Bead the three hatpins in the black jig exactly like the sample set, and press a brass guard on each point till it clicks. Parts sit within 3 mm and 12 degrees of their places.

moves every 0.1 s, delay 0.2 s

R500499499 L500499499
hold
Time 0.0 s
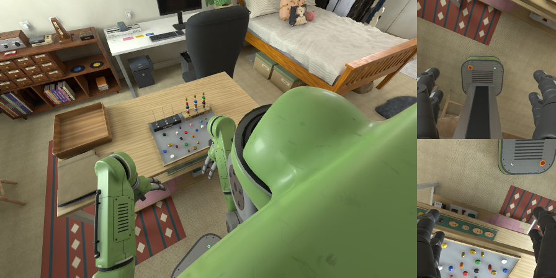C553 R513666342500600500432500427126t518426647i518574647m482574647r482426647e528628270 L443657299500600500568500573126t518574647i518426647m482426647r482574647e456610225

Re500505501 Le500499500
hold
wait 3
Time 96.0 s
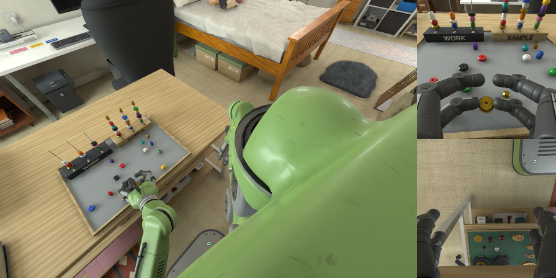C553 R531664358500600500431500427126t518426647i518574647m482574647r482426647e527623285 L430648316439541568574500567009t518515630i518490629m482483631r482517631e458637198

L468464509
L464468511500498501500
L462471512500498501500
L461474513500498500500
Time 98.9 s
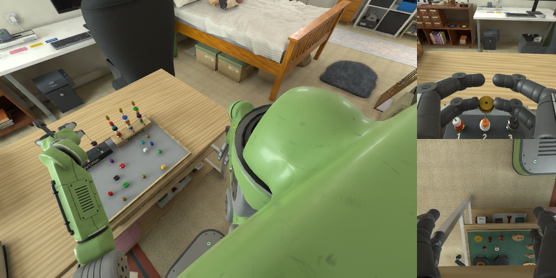C553 R531664358500600500431500427126t518426647i518574647m482574647r482426647e527623284 L368616345434541563569500573009t518515630i518490629m482483631r482517631e441622243

L501521498503500502500
L500531498502500502500
L500535498
L500528499
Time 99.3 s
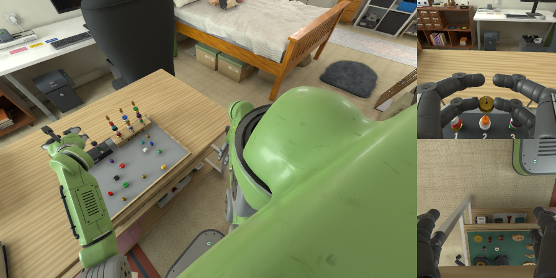C553 R531664358500600500431500427126t518426647i518574647m482574647r482426647e527623284 L368625345433538563569500573009t518515630i518490629m482483631r482517631e442626239

L500517499
L501507499
L501502498
hold
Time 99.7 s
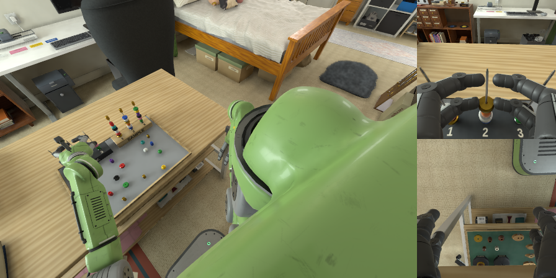C553 R531664358500600500431500427126t518426647i518574647m482574647r482426647e527623284 L368634345433538563569501573009t518515630i518490629m482483631r482517631e443628237

hold
hold
hold
L500499499
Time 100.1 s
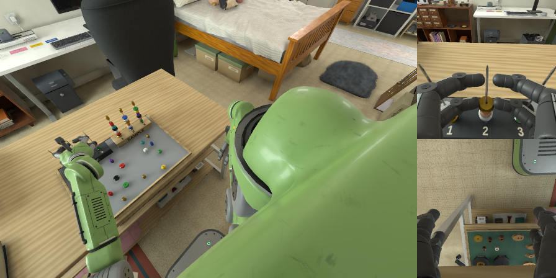C553 R531664358500600500431500427126t518426647i518574647m482574647r482426647e527623284 L369634345433538563569501573009t518515630i518490629m482483631r482517631e443628237

L501499498i500499500m500505498r500495498
L502499497t500503501i500495501m500501499r500499499
L506499493t500506501i500490502m500497500r500503500
L512499487t500507501i500489502m500495500r500504500
L519500485500500499500i500492501r500505500
L525504488498500498500r500503500
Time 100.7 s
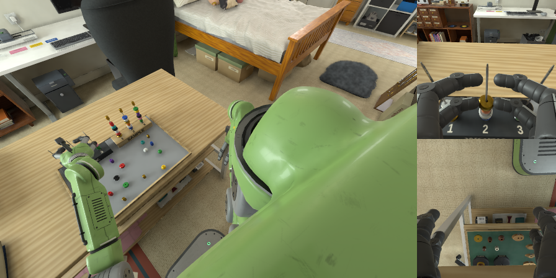C553 R531664358500600500431500427126t518426647i518574647m482574647r482426647e527623284 L370634343433538563569501573015t518517630i518486630m482483631r482517631e444629236

L530511496496500496500
L534518505495499495500
L533523511495499495500
L526524512496500495500
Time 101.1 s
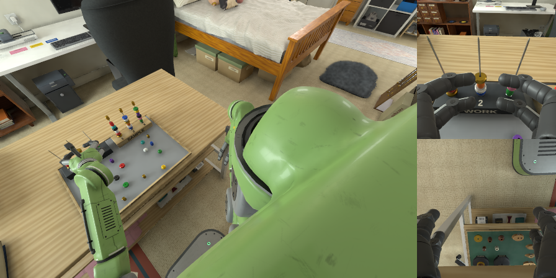C553 R531664358500600500431500427126t518426647i518574647m482574647r482426647e527623285 L380637340434542562569500573028t518522631i518478631m482478631r482522631e449631231

L517521509497500496500
L509514504
L504508501
L501503499
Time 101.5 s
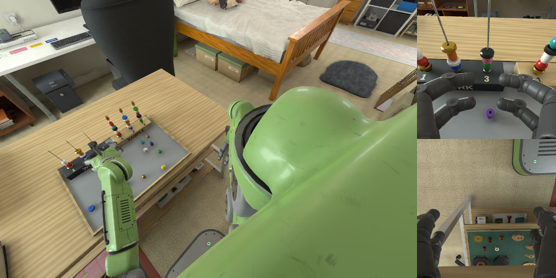C553 R531664358500600500431500427126t518426647i518574647m482574647r482426647e527623284 L392647344436550559568501573028t518522631i518478631m482478631r482522631e451631234

hold
hold
hold
hold
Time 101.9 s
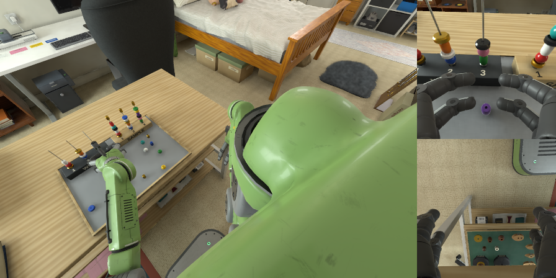C553 R531664358500600500431500427126t518426647i518574647m482574647r482426647e527623284 L393649345437551559568501573028t518522631i518478631m482478631r482522631e452631234

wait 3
L501506498t500493500i500505500m500505500r500495500
L501512498
L501513498i500505500m500505500r500495500
L501509498t500497500i500505500m500506500r500495500
L500505499i500505500m500505500r500495500
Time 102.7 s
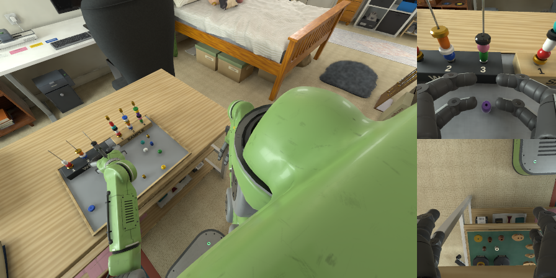C553 R531664358500600500431500427126t518426647i518574647m482574647r482426647e527623284 L393652344437551559568501573020t518517631i518481631m482481631r482519631e452632234

L500501499t500498500
Lt500502499i500501499m500501499r500499499
Lt500500498i500503498m500504497r500496497
hold
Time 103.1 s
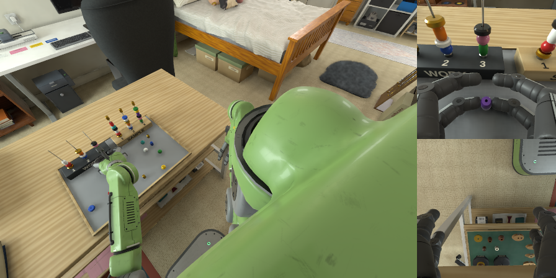C553 R531664358500600500431500427126t518426647i518574647m482574647r482426647e527623284 L393655344437551559568500573012t518514631i518486631m482486631r482514631e452632233

Lt500498499i500503499m500505498r500495498
Lm500505498
hold
hold
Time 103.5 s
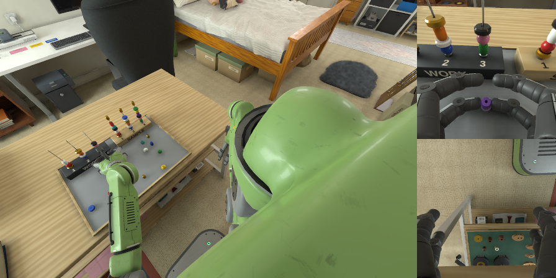C553 R531664358500600500431500427126t518426647i518574647m482574647r482426647e527623284 L393655344437551559568500573009t518514629i518489629m482487630r482513630e452632233

L500496499
L500490499
L500477499
L499463499
